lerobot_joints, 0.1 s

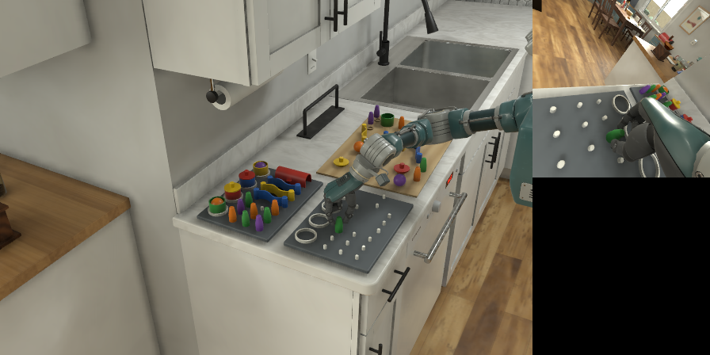R joints 67 8 -77 96 43 -73 43, 506 197 55, 1 1 -100, 76 65 1, 11, tips 15 28 125, 16 63 126, 6 45 63, -10 43 56, -22 42 51. Torso joints 736. Base. Camera -31 1332 955, 48 -71 -52, -84 -53 -5
{"j1.pos": 67.0, "j2.pos": 7.9, "j3.pos": -76.7, "j4.pos": 95.6, "j5.pos": 42.5, "j6.pos": -73.4, "j7.pos": 43.5, "grip.pos": 11, "thumb_x.pos": 15.1, "thumb_y.pos": 28.2, "thumb_z.pos": 124.8, "index_x.pos": 15.6, "index_y.pos": 62.7, "index_z.pos": 125.7, "middle_x.pos": 6.4, "middle_y.pos": 45.4, "middle_z.pos": 62.8, "ring_x.pos": -9.9, "ring_y.pos": 43.1, "ring_z.pos": 56.1, "little_x.pos": -22.0, "little_y.pos": 42.2, "little_z.pos": 51.0, "t1.pos": 736.1, "forward.pos": 0.0, "left.pos": 0.0, "turn_left.pos": 0.0}

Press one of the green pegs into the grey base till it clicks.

{"j1.pos": 69.0, "j2.pos": 8.6, "j3.pos": -74.7, "j4.pos": 97.2, "j5.pos": 45.2, "j6.pos": -75.6, "j7.pos": 42.5, "grip.pos": 28, "thumb_x.pos": 15.1, "thumb_y.pos": 16.2, "thumb_z.pos": 123.8, "index_x.pos": 14.6, "index_y.pos": 76.7, "index_z.pos": 124.7, "middle_x.pos": 6.4, "middle_y.pos": 44.4, "middle_z.pos": 66.8, "ring_x.pos": -9.9, "ring_y.pos": 40.1, "ring_z.pos": 60.1, "little_x.pos": -22.0, "little_y.pos": 41.2, "little_z.pos": 54.0, "t1.pos": 736.3, "forward.pos": 0.0, "left.pos": 0.0, "turn_left.pos": 0.0}
